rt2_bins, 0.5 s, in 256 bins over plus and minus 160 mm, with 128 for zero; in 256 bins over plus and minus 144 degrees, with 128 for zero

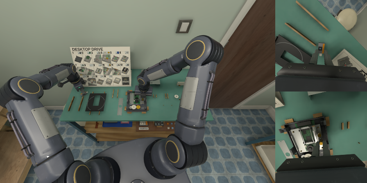R 444 -164 39, 0 0 -100, -34 -94 0, 10. L 621 254 39, 0 1 -100, 94 34 0, 19. Base. Head -15 54. Camera 44 -18 723, 56 -15 -81, -26 -97 0

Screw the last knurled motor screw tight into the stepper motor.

0 128 129 128 128 128 74 255 128 128 128 128 128 128 210 128 128 128 128 128
